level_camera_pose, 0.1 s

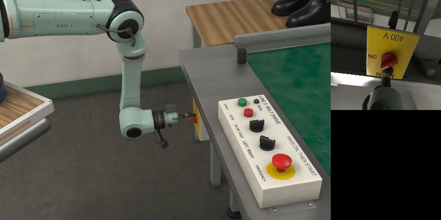R 39 742 1057, 99 0 16, -15 40 91, 40. Camera 1436, -4 56 83, 100 7 0
R510686514599500516485540591040

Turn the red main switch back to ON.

R510686512599500516486540591040
